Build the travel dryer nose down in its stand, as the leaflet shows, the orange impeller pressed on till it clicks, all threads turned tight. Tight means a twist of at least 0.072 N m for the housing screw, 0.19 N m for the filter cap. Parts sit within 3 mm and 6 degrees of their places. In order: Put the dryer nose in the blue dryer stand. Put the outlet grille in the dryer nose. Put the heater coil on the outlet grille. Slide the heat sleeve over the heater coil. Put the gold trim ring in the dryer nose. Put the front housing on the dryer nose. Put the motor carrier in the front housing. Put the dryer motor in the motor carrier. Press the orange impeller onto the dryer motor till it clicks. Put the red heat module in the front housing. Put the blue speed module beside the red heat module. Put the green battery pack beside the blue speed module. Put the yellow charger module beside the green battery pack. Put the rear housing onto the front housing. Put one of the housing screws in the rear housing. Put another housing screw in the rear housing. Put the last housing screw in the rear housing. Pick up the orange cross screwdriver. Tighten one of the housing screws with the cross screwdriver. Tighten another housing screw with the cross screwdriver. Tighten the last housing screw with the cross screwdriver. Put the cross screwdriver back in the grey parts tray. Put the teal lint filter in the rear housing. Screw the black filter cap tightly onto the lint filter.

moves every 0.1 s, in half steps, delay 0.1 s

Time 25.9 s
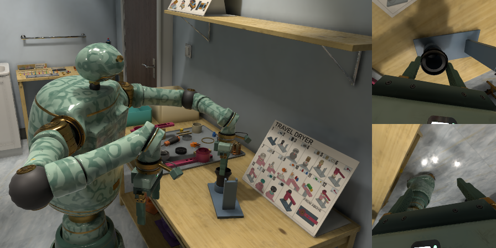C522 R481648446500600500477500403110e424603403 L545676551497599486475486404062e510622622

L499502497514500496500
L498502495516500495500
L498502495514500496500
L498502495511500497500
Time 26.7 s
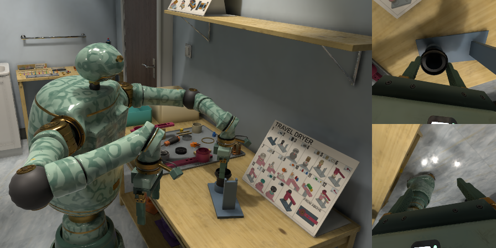C522 R481648446500600500477500403110e424603403 L545678550500600500475500403062e512619615

L498510499
L498510499
L500510500
L499510502
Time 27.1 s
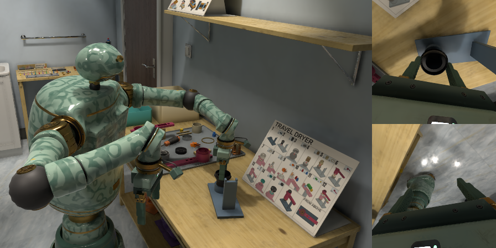C522 R481648446500600500477500403110e424603403 L545680549500600500475500403062e512620615

L499510502
L500510500
L500512500
L498512499
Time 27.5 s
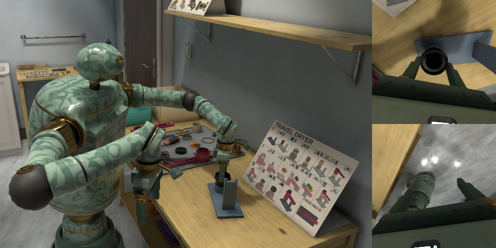C522 R481648446500600500477500403110e424603403 L545682550500600500475500403062e512622614

L497508501
L498506499
L500506500
hold
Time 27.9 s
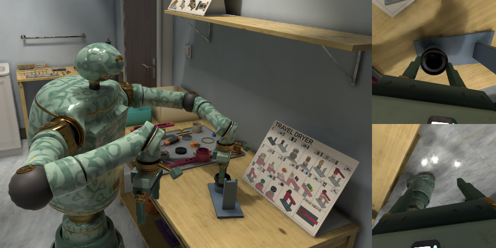C522 R481648447500600500477500403110e424603403 L545683550501600500475500403062e512623614

hold
L500504500
L500502500500500500510
hold
L498498499
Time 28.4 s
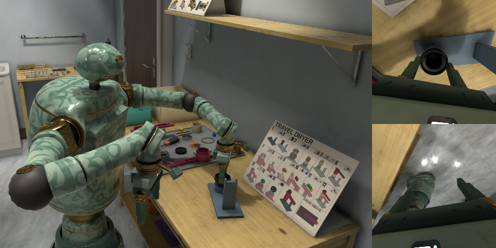C522 R481648446500600500477500403110e424603403 L545683550500600500475500403072e512623614

L497496501
L499494502
L499480502
L498464503
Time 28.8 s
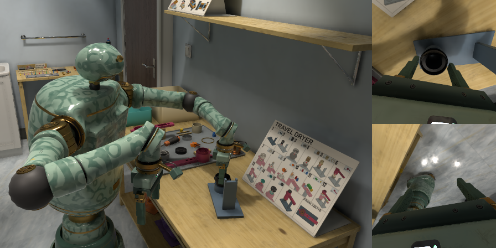C522 R481648446500600500477500403110e424603403 L545683550500600500475500403072e512623615

L494464519
L488476542500500500460
L481488570500500500460
L474494591499500502465
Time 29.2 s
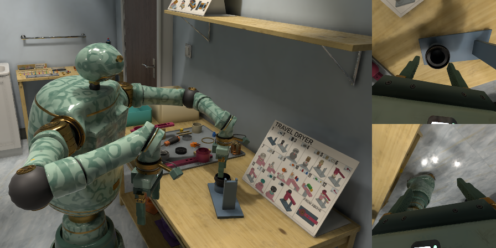C522 R481648446500600500477500403110e424603403 L543677555501600500475500403039e510619623

L470498602
L468502606502502501500
L470504607502502501500
L470504607
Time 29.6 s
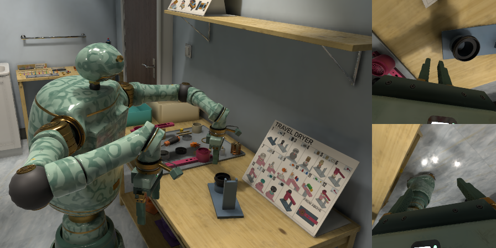C522 R481648447500600500477500403110e424603403 L538676574501600500475500403019e503618638

L470504607
L470506607
L471508605
L471508605502502501500
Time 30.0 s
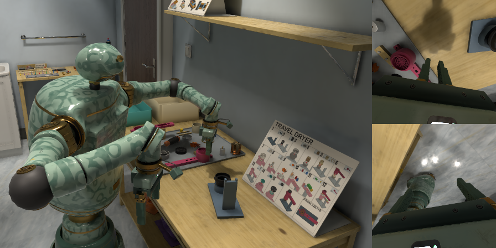C522 R481648447500600500477500403110e424603403 L532678599500600500475500403019e485617658

L471508605
L471508605
L471510605500500500500
L472510603
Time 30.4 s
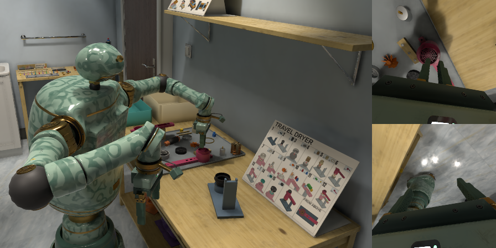C522 R481648447500600500477500403110e424603403 L526680621500600500473500404019e468615668

L471510605
L471512605500502500500
L471514605
L472516603
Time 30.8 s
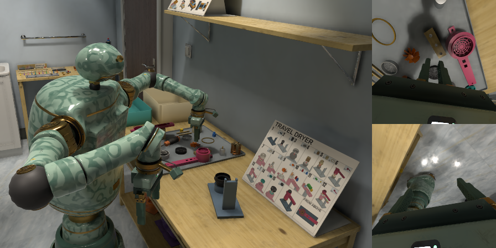C522 R481648447500600500477500403110e424603403 L520682643500600499473499404019e453611673

L472516603503500499500e448490510
L472518603e455496507
L471522601
L473524593500502500500
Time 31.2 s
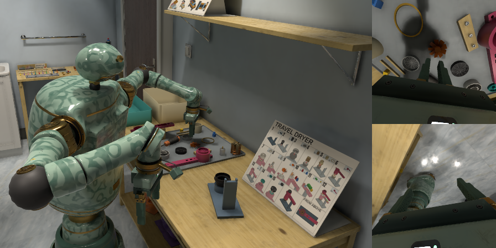C522 R481648447500600500477500403110e424603403 L514686664500600500473500404019e444609675

L480526572
L487526548
L494516522
L499504506
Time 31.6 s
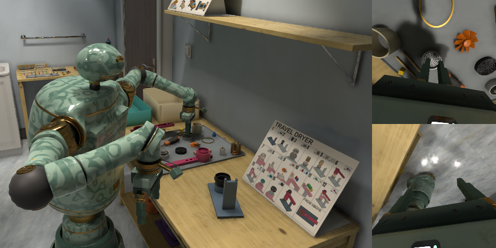C522 R481648447500600500477500403110e424603403 L510691677500600499472499404019e443609675

hold
hold
L496512500
L493524501
L494526499
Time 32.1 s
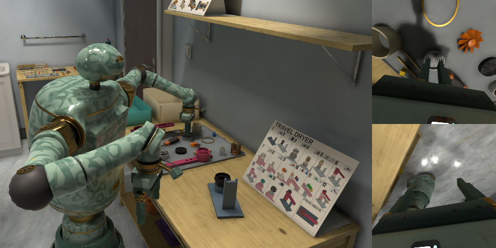C522 R481648447500600500477500403110e424603403 L510694678500600500472500404019e443609675

L498522499
L500514500
L500506500502500501515
hold
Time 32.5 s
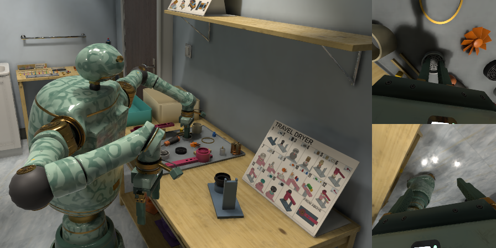C522 R481648447500600500477500403110e424603403 L510698678500600500472500404019e445610675

hold
hold
hold
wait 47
L500478491
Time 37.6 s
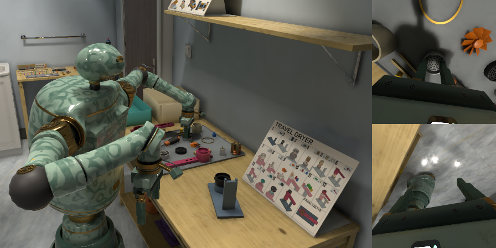C522 R481648447500600500477500403110e424603403 L510698678500600500472500404030e445610675

L506456478
L511444451501500498500
L519444426501498498500
L524450408502498501500
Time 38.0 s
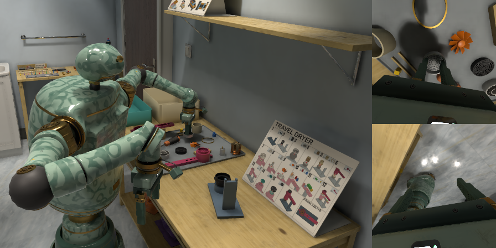C522 R481648447500600500477500403110e424603403 L511689671501600501472501404030e443608675

L529460399502498501500
L530468398
L529474395503500499500
L529478392503498499500
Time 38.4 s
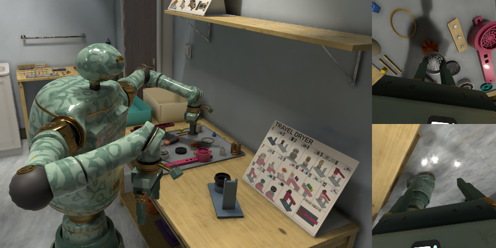C522 R481648447500600500477500403110e424603403 L518680647501600503473503404030e452610673

L529480392
L530482393502498501500
L529484395e585518467
L530486393503498499500
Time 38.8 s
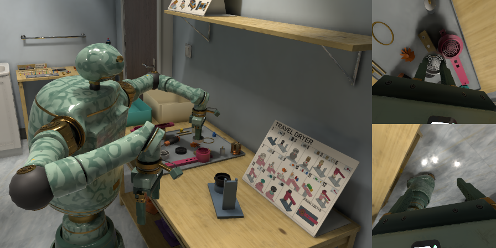C522 R481648447500600500477500403110e424603403 L523677628501600505474505403030e463614670

L530486393
L529492392
L529492392503498499500
L529492392
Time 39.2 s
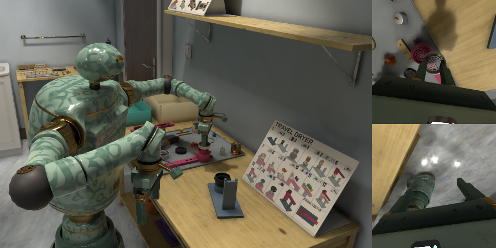C522 R481648447500600500477500403110e424603403 L531675602501600507476507403030e486617657

L529494392
L531496391501498498500
L530496393503498499500
L530498393
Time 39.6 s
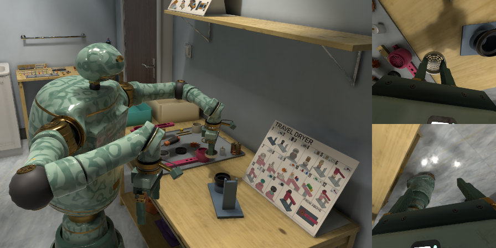C522 R481648447500600500477500403110e424603403 L536674582502600509477509403030e498618644

L529500392503500499500
L529504395
L528506401501498498500
L521512422
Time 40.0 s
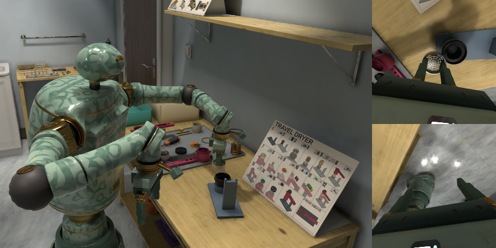C522 R481648446500600500477500403110e424603403 L543674558501599511478511403030e512617617

L514514446
L508510474
hold
L500498500501500498500
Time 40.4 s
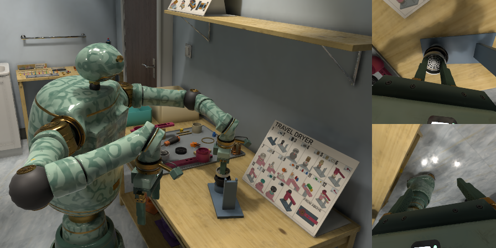C522 R481648446500600500477500403110e424603403 L545676550502599511478511403030e513619610

L499498502
hold
hold
hold
hold
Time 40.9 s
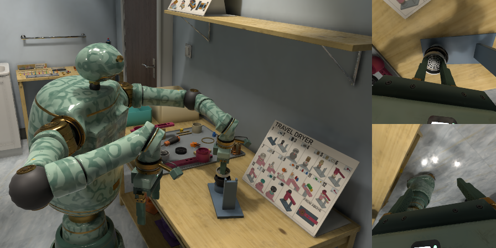C522 R481648446500600500477500403110e424603403 L545676550502599512478512403030e513618610

L499500502
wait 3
L500500500
L500506500
L500510500
L499510502
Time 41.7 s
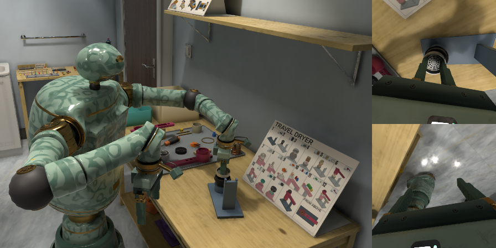C522 R481648446500600500477500403110e424603403 L545677550502599512478512403030e513619610

L500510500
L497508496
L496504491
L498502492495500502500
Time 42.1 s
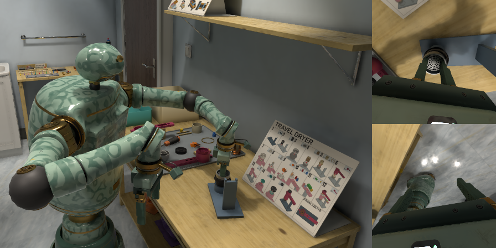C522 R481648446500600500477500403110e424603403 L545679550502599512478512403030e513620609

L497502496489500503500
L499502502485500503500
L500504504485500503500
L501504503487500502500
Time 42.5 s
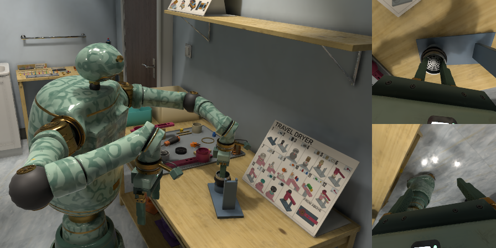C522 R481648446500600500477500403110e424603403 L545680549500600505478505403030e512622612

L501504503
L499504502
L499508502
L499510502
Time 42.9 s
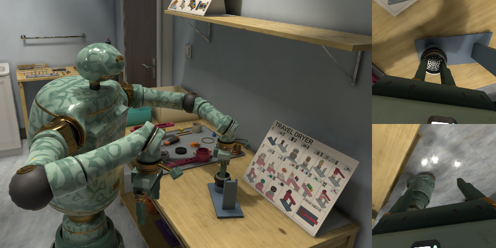C522 R481648446500600500477500403110e424603403 L545681550499600500478500403030e512624614

L499510502
hold
hold
hold
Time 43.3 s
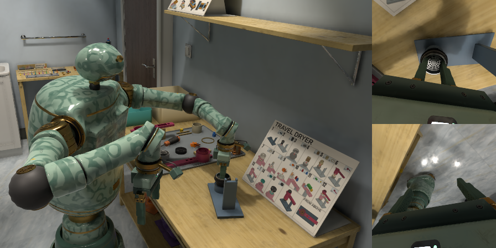C522 R481648446500600500477500403110e424603403 L545683550500600500478500402030e511625614

L498504499500500500490
hold
L500502500500500500491
hold
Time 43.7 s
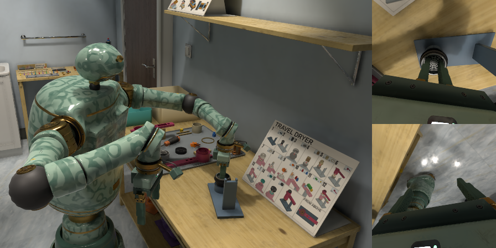C522 R481648446500600500477500403110e424603403 L545683550500600500478500402019e511625614

L499496502
L497488501
L498476499
L500468500
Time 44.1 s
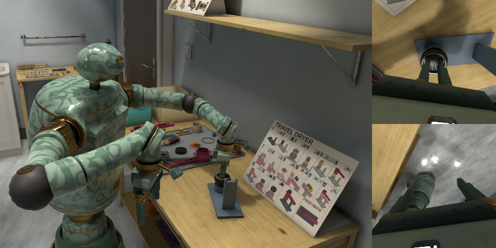C522 R481648446500600500477500403110e424603403 L545682550500600500478500402019e511624614

L502464505
L506470526
L514476549500502500540
L521486576499502502540
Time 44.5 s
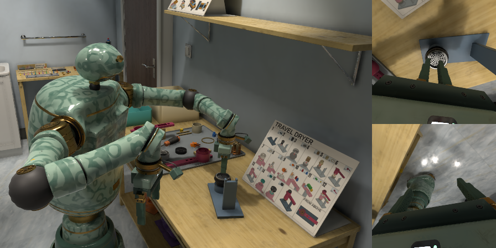C522 R481648446500600500477500403110e424603403 L546675553500600500478500402020e512620616

L527490598500502500531
L532496607500502500500
L532498607
L530500606500502500500
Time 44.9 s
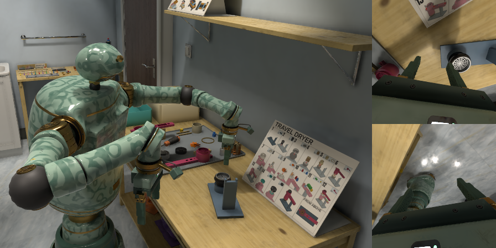C522 R481648447500600500477500403110e424603403 L552674573500600500476500403064e507620629

L530502606
L531502609501502498500
L532504607
L532506607501502498500
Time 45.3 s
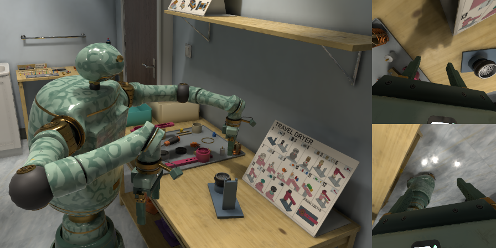C522 R481648446500600500477500403110e424603403 L559674596500600499475499403064e502620639

L530508606
L532510607502502501500
L530512606502504501500
L530514602
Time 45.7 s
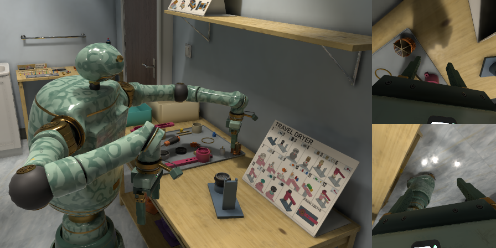C522 R481648447500600500477500403110e424603403 L566677621499600500473499404064e498621644

L528516594501502498500
L522520572
L513518546
L506510522
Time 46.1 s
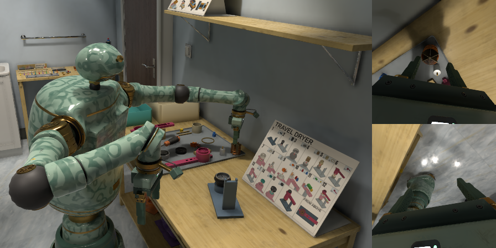C522 R481648447500600500477500403110e424603403 L571680635499600499472499404064e498622643

hold
L501500498501500498500
hold
hold
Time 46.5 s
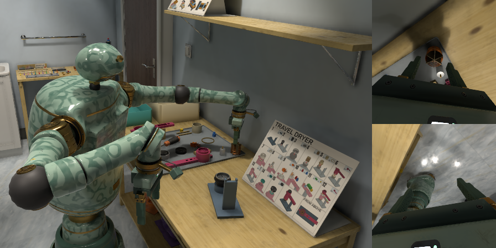C522 R481648446500600500477500403110e424603403 L571681637500600500472500404064e499623642

hold
hold
L499498497
hold
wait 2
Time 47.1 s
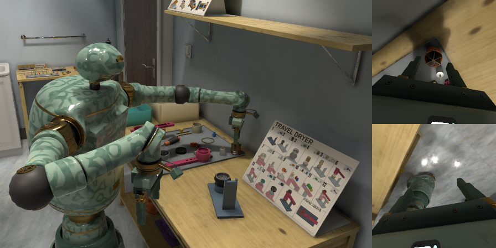C522 R481648447500600500477500403110e424603403 L571681637500600500472500404064e499623643

L500520500
L502540501
L502548501
L500540500
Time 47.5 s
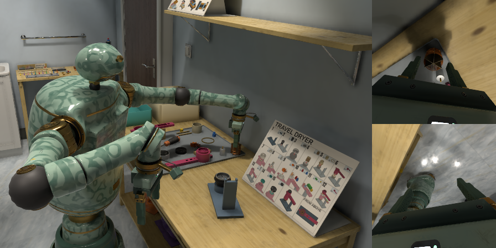C522 R481648447500600500477500403110e424603403 L572688637500600500472500404064e499626641

L498524499
hold
hold
L499498502500500500479
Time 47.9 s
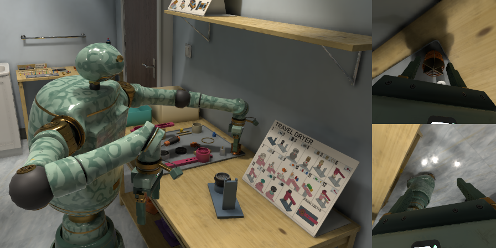C522 R481648447500600500477500403110e424603403 L572691637500600500472500404064e499627640

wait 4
L498498499500500500493
L498498499500500500504
hold
hold
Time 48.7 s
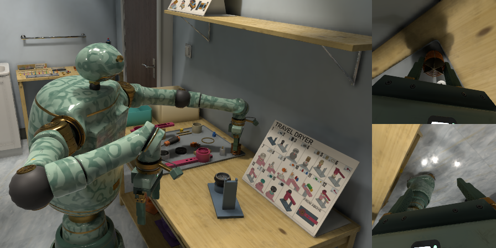C522 R481648447500600500477500403110e424603403 L571691637500600500472500404048e499627640

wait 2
L499476497
L496450491
L491424472
L485414450
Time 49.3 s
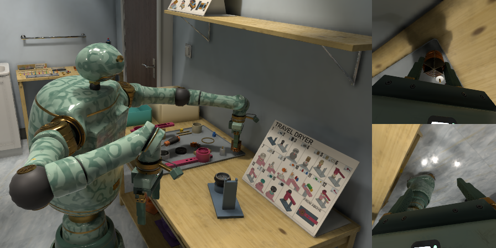C522 R481648447500600500477500403110e424603403 L571682634500600500472500404048e498624643

L477420430
L473436414499498502500
L470452403
L468462397499498502500
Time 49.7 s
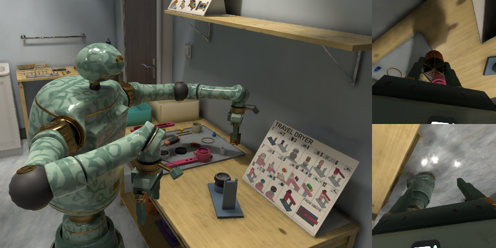C522 R481648447500600500477500403110e424603403 L566668618500600500473501404048e498619644

L467470392499498502500
L465480391499498502500
L466486389499498502500
L467492392499498502500
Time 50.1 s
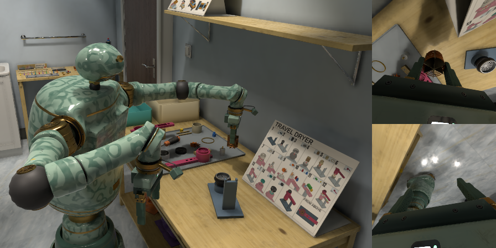C522 R481648447500600500477500403110e424603403 L559663595500600501474501403048e502617640

L466496389
L466500389500498500500
L466504389
L467508392497498501500
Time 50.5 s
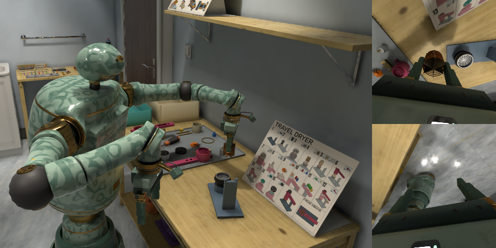C522 R481648446500600500477500403110e424603403 L552663572500600501476501403048e507615629

L468514395497498501500
L470518403
L476522425500498500500
L483522449
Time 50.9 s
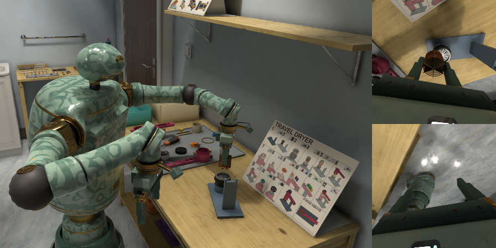C522 R481648446500600500477500403110e424603403 L546667553500600501477501403048e512616617

L491514475
L496504491
hold
hold
hold
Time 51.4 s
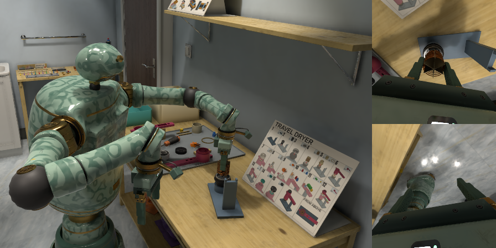C522 R481648446500600500477500403110e424603403 L545669549500600500477500403048e512617614

hold
L499498502
L500498504
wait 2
L498500499
hold
L497502501
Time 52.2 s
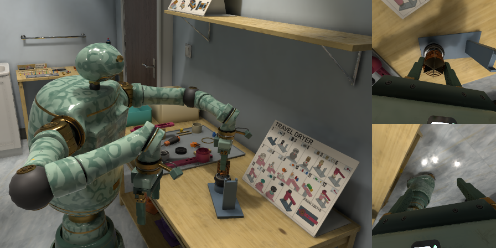C522 R481648446500600500477500403110e424603403 L545669550500600500477500403048e512617615

L499506502
L499508502
L497510501
L497510501
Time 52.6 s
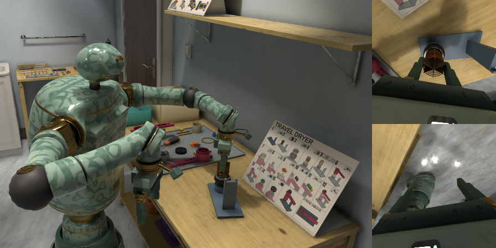C522 R481648446500600500477500403110e424603403 L545671550500600500477500403048e512618615

L499512502
L500510500
L500510500
L498510499
